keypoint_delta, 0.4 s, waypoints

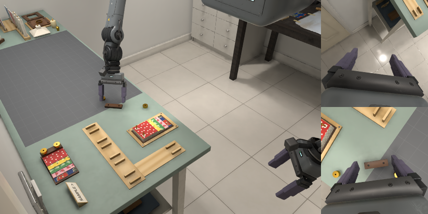R -238 781 991, -7 90 -44, -99 0 14, 94. L 317 657 461, -48 88 4, 11 1 99, 94. Base. Camera 830, -1 64 77, 100 2 0

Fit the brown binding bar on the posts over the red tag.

R499531500500499502500499500 L500500500 B500500500
